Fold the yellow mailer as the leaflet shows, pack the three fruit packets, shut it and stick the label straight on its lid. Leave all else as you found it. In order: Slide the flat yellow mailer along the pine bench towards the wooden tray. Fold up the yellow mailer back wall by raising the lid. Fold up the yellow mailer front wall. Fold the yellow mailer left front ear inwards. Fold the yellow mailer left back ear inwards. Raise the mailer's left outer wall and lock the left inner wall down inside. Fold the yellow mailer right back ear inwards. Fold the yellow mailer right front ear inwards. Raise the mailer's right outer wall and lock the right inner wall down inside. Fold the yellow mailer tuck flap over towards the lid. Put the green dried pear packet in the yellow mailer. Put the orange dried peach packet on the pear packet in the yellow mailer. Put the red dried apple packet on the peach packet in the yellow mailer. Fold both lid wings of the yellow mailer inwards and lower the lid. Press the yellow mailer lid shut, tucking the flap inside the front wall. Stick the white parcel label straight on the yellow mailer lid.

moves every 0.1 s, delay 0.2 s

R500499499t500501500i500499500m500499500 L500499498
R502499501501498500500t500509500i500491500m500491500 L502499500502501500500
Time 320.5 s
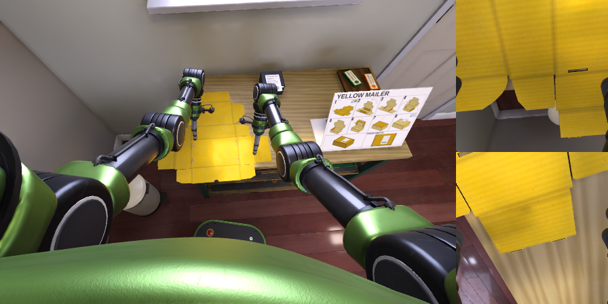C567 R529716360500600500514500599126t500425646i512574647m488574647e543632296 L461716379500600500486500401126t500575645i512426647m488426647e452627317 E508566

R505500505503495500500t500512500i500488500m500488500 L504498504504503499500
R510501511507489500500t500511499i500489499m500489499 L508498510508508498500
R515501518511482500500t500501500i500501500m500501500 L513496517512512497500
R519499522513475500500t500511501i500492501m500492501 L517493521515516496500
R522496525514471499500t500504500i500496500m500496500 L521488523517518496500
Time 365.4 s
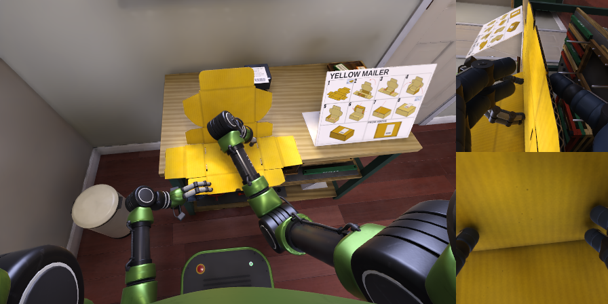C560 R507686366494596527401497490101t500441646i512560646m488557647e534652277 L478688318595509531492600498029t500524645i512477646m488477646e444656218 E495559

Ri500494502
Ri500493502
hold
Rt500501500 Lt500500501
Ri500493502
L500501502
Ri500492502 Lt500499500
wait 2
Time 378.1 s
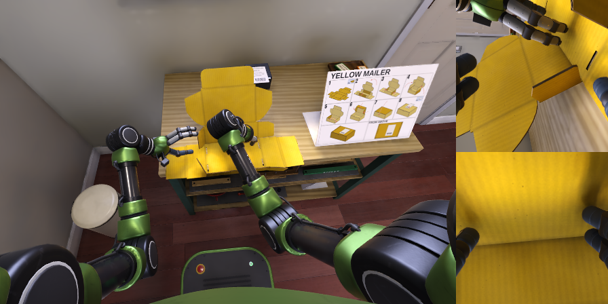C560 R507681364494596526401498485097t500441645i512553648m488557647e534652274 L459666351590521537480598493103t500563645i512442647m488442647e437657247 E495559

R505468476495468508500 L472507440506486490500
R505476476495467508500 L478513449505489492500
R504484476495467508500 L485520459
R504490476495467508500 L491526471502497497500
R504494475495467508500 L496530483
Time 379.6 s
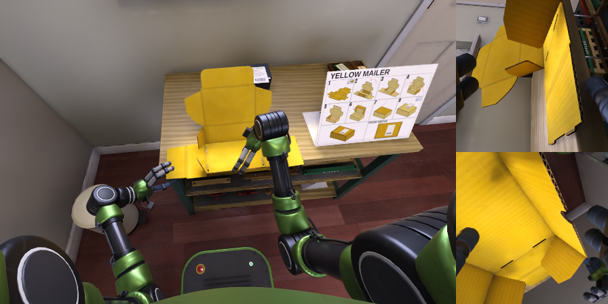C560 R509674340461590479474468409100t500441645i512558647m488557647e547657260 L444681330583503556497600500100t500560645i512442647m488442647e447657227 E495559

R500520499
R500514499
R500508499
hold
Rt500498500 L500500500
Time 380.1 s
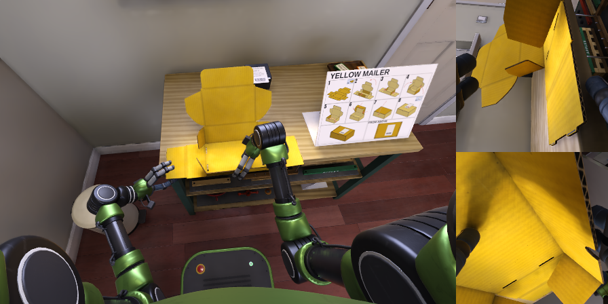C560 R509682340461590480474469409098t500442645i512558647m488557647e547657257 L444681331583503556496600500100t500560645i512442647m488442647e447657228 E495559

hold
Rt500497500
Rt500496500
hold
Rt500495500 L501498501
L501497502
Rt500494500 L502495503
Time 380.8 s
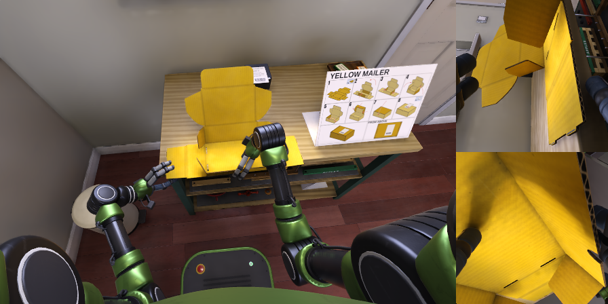C560 R509682340462590482474470408097t500443645i512558647m488557647e548657257 L444681331583503556496600500100t500560645i512442647m488442647e446657228 E495559

L502492504
L501487506500500499500
Rt500493500 L499481508
Rt500493499 L497474512500501498500
L496467517500503497500
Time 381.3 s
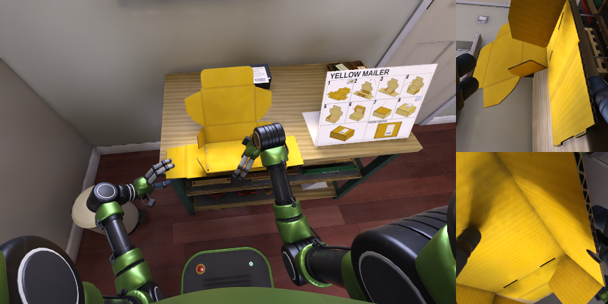C560 R509682340462591482474471408098t500443646i512558647m488557647e548657257 L444678333583503556497600500101t500560645i512442647m488442647e446657229 E495559

L498463522501504497500
L501462526501504496500t500499501
L507462528501504496500t500498501
L512462528501503496500
R499506498496503501500t500498500 L519464524500504496500t500497501
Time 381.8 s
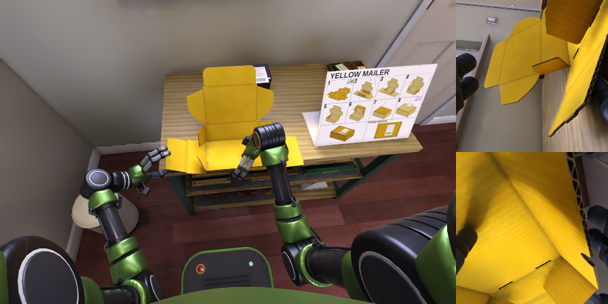C560 R509682340462591482474471408102t500438645i512558647m488557647e548657257 L444665340585499553501600500102t500561645i512442647m488442647e440658238 E495559

R497506498496508501500 L525466520501504496500
R494506499496515501500t500499500 L533470514501503496500t500497500
R491506500496521501500 L538475509501502496500
R491506501496523501500t500499500 L542482507502502496500
R492506500496522501500t500501501 L542490505503502497500
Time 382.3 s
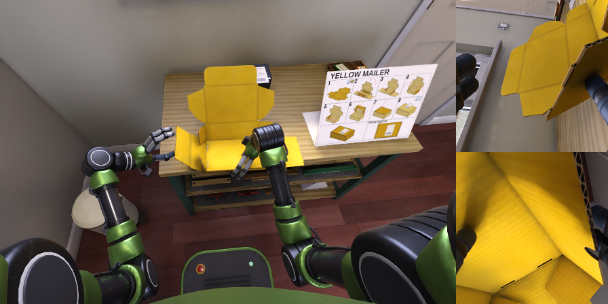C560 R508682341459590487463471412103t500438645i512558647m488558647e548657256 L454650349587494549506600501099t500558646i512442647m488442647e437658245 E495559

R494506500496516501500 L536501506508504500500
R496506499496510501500t500503501 L528512506513506503500
L517523507519508507500t500501500
Rt500504501 L509530508523510511500
Rt500504501 L505534509525511513500t500502500
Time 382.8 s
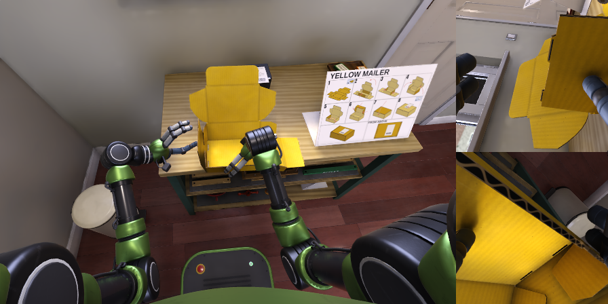C560 R505682342458590496446471421103t500438645i512558647m488558647e547657255 L467650351589489543507599510098t500557646i512442647m488442647e438658244 E495559

Rt500505501 L503535509525512514500
L502533512522512514500t500505499
Rt500505501 L501531517518511515500t500514498
Rt500505501 L499524526511511516500t500519498
R499506498 L498517533506510515500t500515498
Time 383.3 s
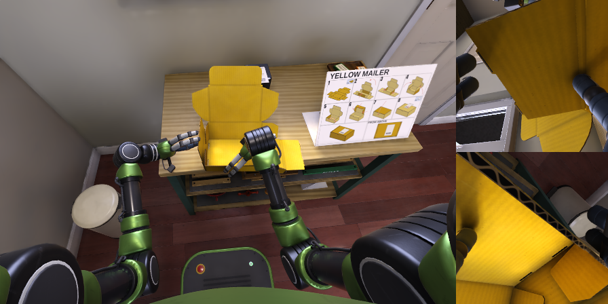C560 R505682343458591496445471422101t500439645i512558647m488558647e547657256 L468662355596493525495590542085t500544647i512442647m488442647e437657252 E495559

L497512537503509515500i500514504
Rt500505502 L497509539503508513500t500495501i500512505m500503501
L497505539505506511500t500483502i500513504m500508501
L497503537506506508500t500477502i500518504m500514501
Rt500501501 L500503532507505502500t500479501i500521504m500514501
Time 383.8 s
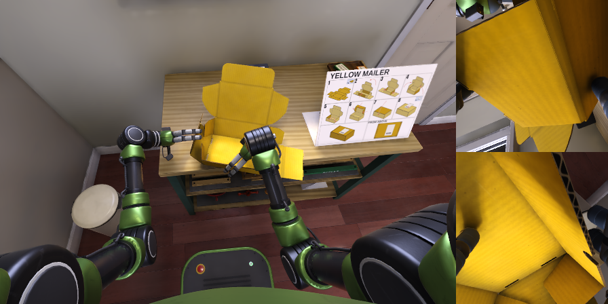C560 R505682342458591496445471422098t500443646i512558647m488558647e547657255 L467668367599511512485585551106t500562645i512434645m488443647e433652269 E495559

L504503526507505496500t500490501i500515503m500506501
Rt500499500 L509503517506505487500t500493500i500513502m500503500
Rt500498500 L512502508505504481500t500496500i500509501m500500499
Rt500497500 L513500499504503481500t500497500i500507501m500498499
Rt500495500 L512498490502501485500t500496500i500505501m500496499
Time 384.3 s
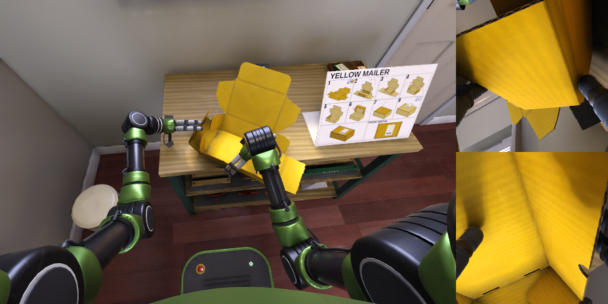C560 R505682342458591496445471422095t500445646i512558647m488558647e547657255 L468669378600507505491581558091t500554646i512439646m488453648e431646281 E495559

L510497483501499490500t500496501m500495500
Rt500494499 L508496477499498495500t500496501i500506501
Rt500493499 L507495474499497498500t500496501i500506501m500498500
Rt500493499 L506495474499497499500i500505501
Rt500493499 L506496475499498499500t500496501
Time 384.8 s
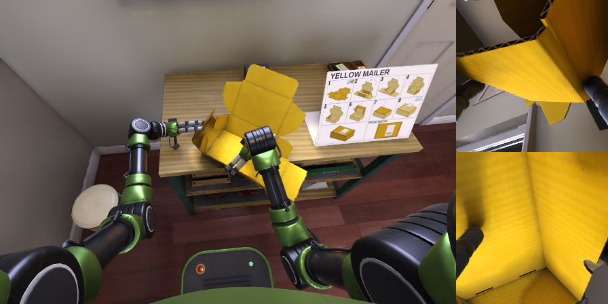C560 R505682342458591496444470422096t500444646i512558647m488558647e547657255 L472668375599493507502581558100t500559645i512437646m488447647e433650275 E495559

Rt500493499 L505497477499498498500
L505498480
L504499484500499498500
hold
Lt500494501
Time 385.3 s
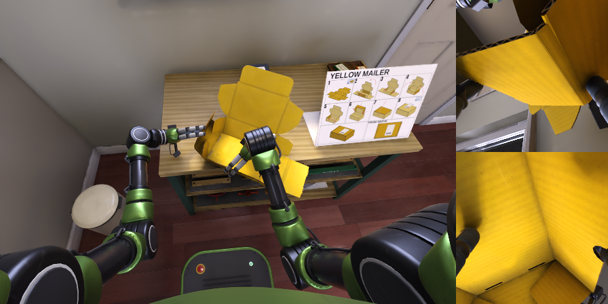C560 R505682342458591496444470423100t500441645i512558647m488558647e547657255 L473665367599493512499582557102t500560645i512436646m488446647e435654265 E495559

Lt500492501
Li500507501m500502500
hold
Rt500494500
L502501496t500493501i500506501m500501500
R500506499497498502500 L501500496t500494501
R500506499497497502500m500500499 L500497497
R501507499497495502500 L498493498
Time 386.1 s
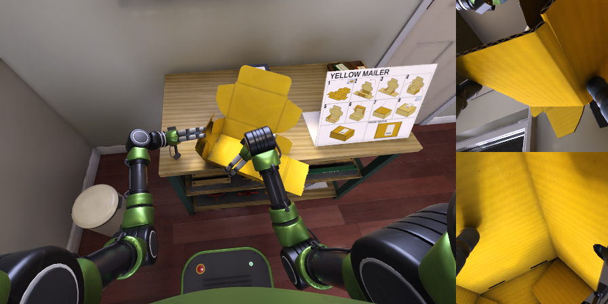C560 R505682342458591496444470422100t500441646i512558647m488558647e547657255 L473665366599493514498582557103t500561645i512436645m488445647e435654264 E495559

R501507498497494502500t500494499 L497488500500501500500i500505501
R502507497497493502500 L495484501501500502500
R503507497497492502500m500500501 L495483503501498507500
R503506497497492502500 L496484503500495513500t500501501i500502501m500497500
R503506497497492502500 L498486503500492519500t500504500i500502500m500496499
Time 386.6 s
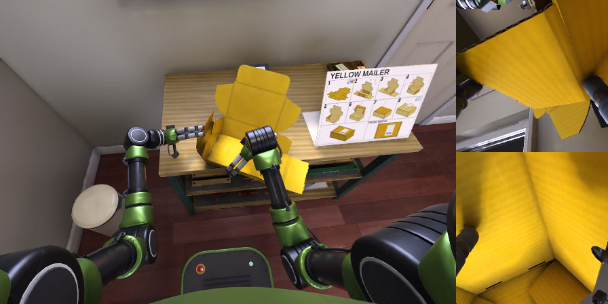C560 R506682341458591493450471419101t500440646i512558647m488558646e547657255 L472662366599494513497582557096t500557645i512440646m488446647e435654264 E495559

R503506497497493501500 L501489502499490524500
R503506497496493501500t500496499 L502491502500490526500i500501500m500498500
R503506497496493501500 L504493502500489527500t500501500m500499500
R502506498496494501500t500497500 L504495502500489527500
R502506498 L505496502499489527500
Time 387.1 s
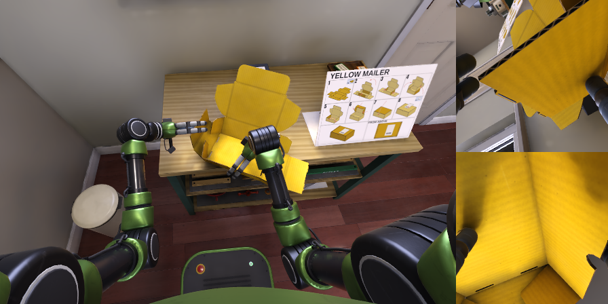C560 R507682341459591489458471414102t500439645i512558647m488558647e547657256 L471658368595522524468577555101t500560645i512442646m488442647e437654262 E495559

R501506498497498502500t500498500 L505497502499489527500t500499500
L506498502500489527500
L506499502500489527500
Rt500498500 L506499502500489526500t500499500
L505499502500490523500
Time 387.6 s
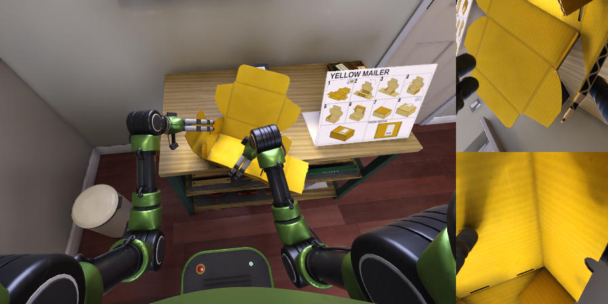C560 R508682341459591487462471412101t500440645i512558647m488558647e547657255 L473657369575555537434559547101t500560645i512442647m488442647e441654263 E495559

L504500502500492518500
Rt500498500 L502500501500495512500
hold
L500500500500499503500
hold
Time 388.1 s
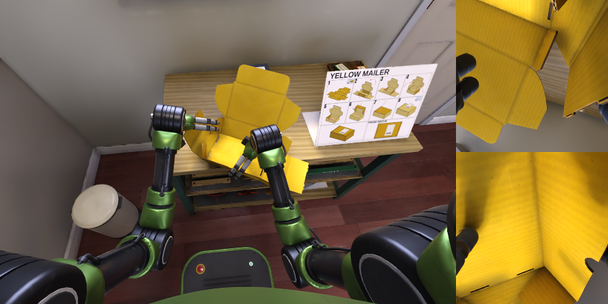C560 R508682341459590487462471412101t500440645i512558647m488558647e547657255 L474658370553572544416539538100t500559645i512442647m488442647e445654265 E495559

Rt500499500
hold
L500500500t500496500i500504500m500504500
R499506497496499501500 L498502501500500501500t500488500i500512500m500512500
L495503502t500488500i500512500m500512500
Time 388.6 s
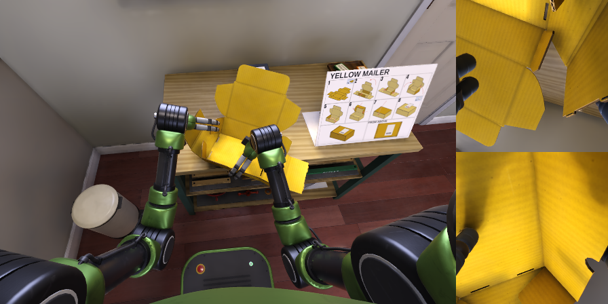C560 R508682341459590487462471412100t500440645i512558647m488558647e547657255 L474658370552573545415537538099t500559645i512443647m488443647e446654265 E495559

R500505497496498501500t500499501 L492505503501499503500t500501500i500512500m500512500
L491505503501499503500i500512500m500512500
R500504497497498501500 L491505503502499504500i500512500m500512500
R500504497497498501500 L491504503502499504500i500512500m500512500
R500504497497498501500 L491504503502499504500i500512500m500512500
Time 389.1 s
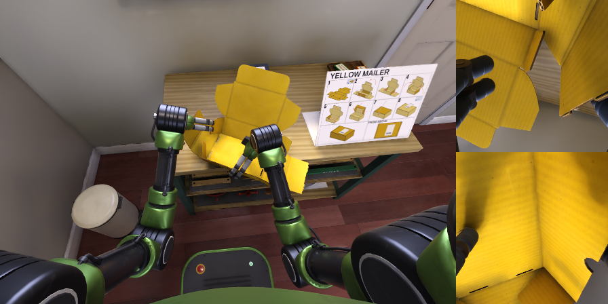C560 R508682341460591487463470412101t500440646i512558647m488558647e547657256 L471659371549574546414534537077t500555646i512461647m488462647e445654265 E495559

R500504498497498501500 L490504503502499504500i500512500m500512500
R500503498497498501500t500501500 L490505503i500512500m500512500
R500503498497498501500 L489505503501499503500i500512500m500512500
R500503498497498501500 L490504503501499503500t500495500i500502499m500502499
R500502498497498501500 L492503502501499503500t500481500i500508497m500508497
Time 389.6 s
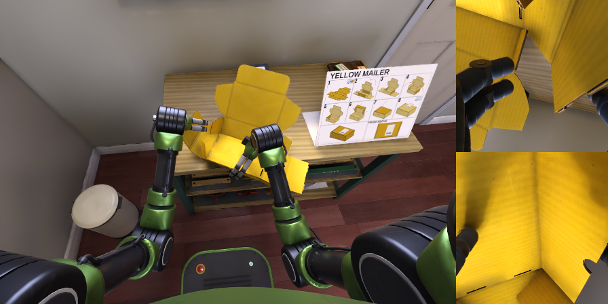C560 R508682340460590485465470411101t500440645i512558647m488558647e547657256 L467661372545575548412529537060t500556645i512479647m488479647e445654264 E495559

L495502501501500502500t500493500i500505500m500505500
Lt500490500i500503501m500503501
Lt500488500i500502502m500501502
Rt500502501 Lt500488500
Lt500488500i500501500m500501500
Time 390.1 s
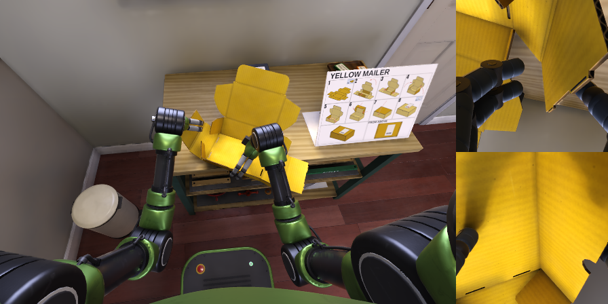C560 R508682340460590484467469411101t500440645i512558647m488558647e547657256 L465662373543576549411526537035t500537646i512485647m488485647e444654263 E495559

R500503498t500502500 Lt500488500
Ri500500499 Lt500487500
Lt500487500
L500499499t500492497i500508497m500508497
Lt500484491i500517493m500517493
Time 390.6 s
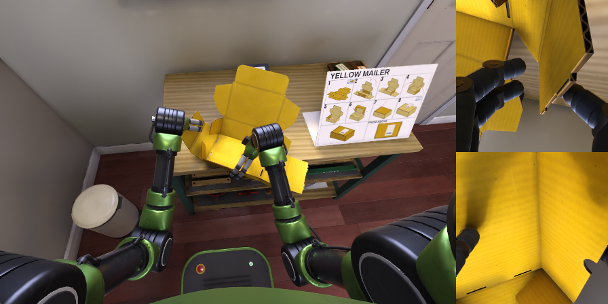C560 R508682340460590484467469411100t500441645i512558646m488558647e547657256 L465662373543576549411526537019t500521646i512486647m488485647e444654263 E495559

Rt500500501 Lt500483490i500519492m500518492
Ri500500501 Lt500487494i500514495m500514495
Lt500496499i500506499m500505499
Lt500500501i500502500m500502501
Lt500501501i500501500m500500501
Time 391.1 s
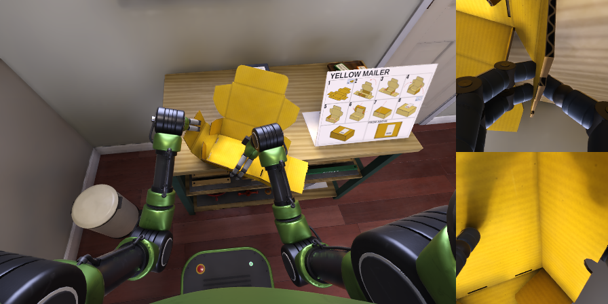C560 R508682340460590484467469411100t500442646i512559646m488558647e547657256 L465662373543576549411526537000t500512641i512497643m488497643e444654263 E495559

Rt500499500i500499500 Lt500498500i500502500m500502500
Lt500496499i500503499m500502499
L499500500t500494498i500505498m500504498
Ri500499500 Lt500494498m500505498
L498500500t500494498i500505498
L498500500
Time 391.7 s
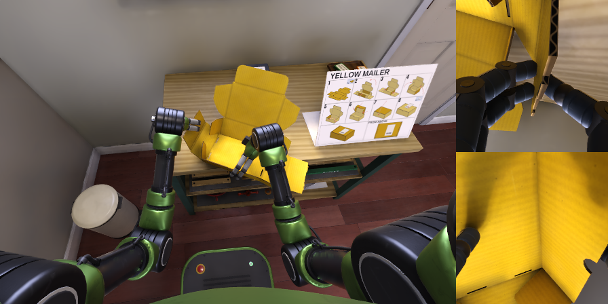C560 R508682340460590484467469411100t500441646i512558647m488558647e547657256 L464662373543576549411526537000t500513642i512497644m488497644e444654263 E495559

L497500499500499500500i500506498
L497500497500498500500t500494498
R500503499498499500500t500498499 L496500492500495501500m500505498
L495500487500493501500
R501503499498498500500 L494500483500490501500
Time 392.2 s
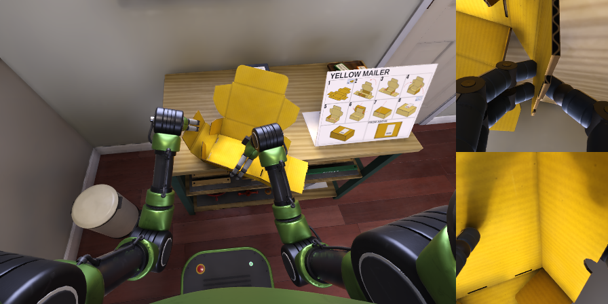C560 R508682340460590484467469411099t500442646i512558646m488558647e547657256 L463663373542576550410526535000t500513643i512497645m488497644e444654262 E495559

R501502499 L494499480500489500500
R501502500498498501500 L494499479500488500500
R501502500498498501500 L494499478500488500500i500507497
R501502500498498500500t500497500 L495500478500487500500
R501502500498498500500 L496500478500487500500
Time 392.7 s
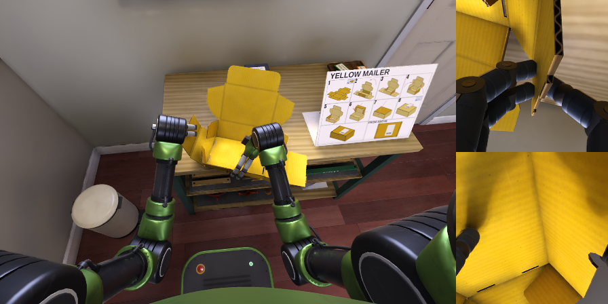C560 R509682340460590482470469410099t500442645i512558646m488558647e547657257 L461663365533576555406526521000t500513643i512497645m488497644e444656256 E495559

R501502500 L497499477500487500500
R501503500499498500500 L498499477500488500500
R501503500t500497500 L499499477500488500500
R501503500499498500500 L500499477500488500500
R501502500498498500500 L500499478500488500500
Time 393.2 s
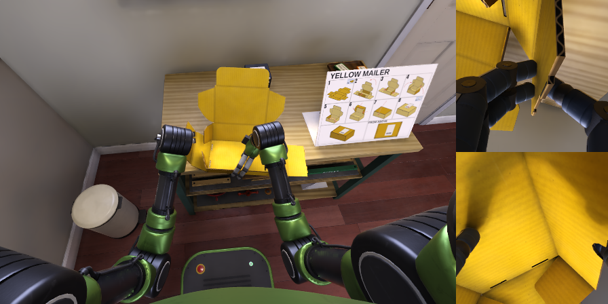C560 R509682341461590481473469409100t500441645i512558646m488558647e547657257 L459663357523576560404526505000t500513643i512497645m488497644e443657249 E495559

L501500478500488500500
Rt500497500m500499499 L501500481500490500500
R501503499498499500500 L501500485500492500500
R501503499 L500499490500495500500
Rm500499500 L500499494500497501500
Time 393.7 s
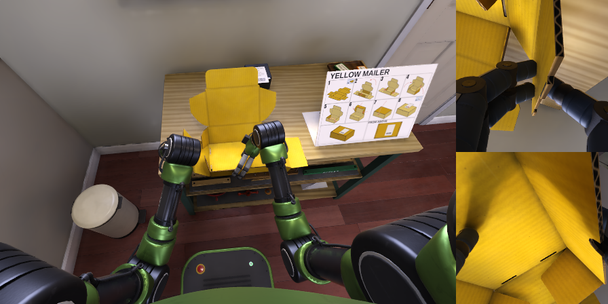C560 R509682341461590480475469408101t500440645i512558646m488558646e547657258 L459663349514576563404526490000t500513643i512497645m488497644e443658244 E495559

Rt500498500 L500499497
Rm500499501
L500499499500500500500
Rt500498500
Lt500495498i500506498m500503499
Rm500498501 Lt500498499i500502499m500501499
Lt500501500i500499500m500499500
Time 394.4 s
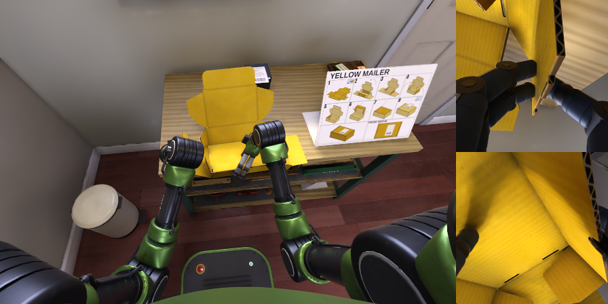C560 R509682341462590480476469408101t500440646i512558646m488559647e547657258 L459663348512576564404526487000t500514643i512496645m488497645e443658244 E495559

R500504499 Lt500502500i500498500m500498500
Rt500499500 Lt500503500i500497500m500497500
Rm500497500 Lt500504500i500496500m500496500
Lt500514502i500481501m500481502
Lt500522502i500473501m500473502
Lt500528502i500470501m500469502
Lt500529500i500469500m500469500
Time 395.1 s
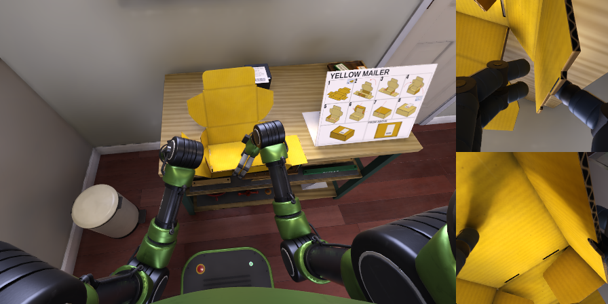C560 R509682342462590480475470408100t500441646i512558646m488557647e547657259 L459663348512576564404526487031t500528645i512480646m488481646e443658244 E495559

Lt500527500i500472500m500471500
Lt500516500
Rm500499501 Lt500505500
Lt500499500
Li500498500
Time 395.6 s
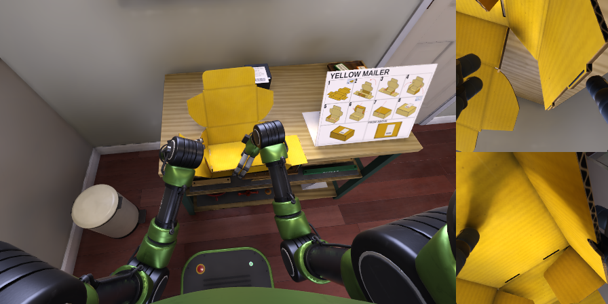C560 R509682342462590481475470408100t500441646i512558646m488557647e547657258 L459663348512576564404526487101t500561646i512444647m488443647e443658244 E495559

R500505498m500499500
R500506498
R500507498
R500508498
L497497501501503498500
R500509497t500497499m500499500 L493493502503507496500
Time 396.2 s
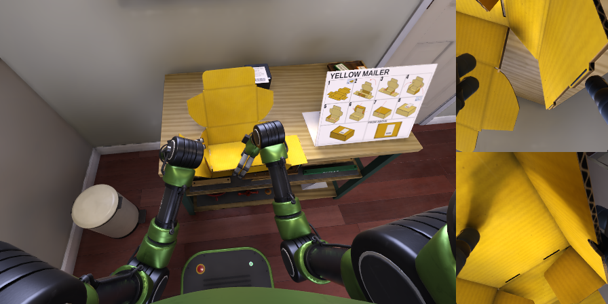C560 R509682342462591481475470408099t500442646i512558646m488558647e547657258 L459663348512576564404526487100t500560646i512442647m488442647e443658244 E495559

L487487503505514493500
R500509497 L481482505507520491500
Rt500496500 L476482507509525489500
L472485508511528487500
L471493509512529486500
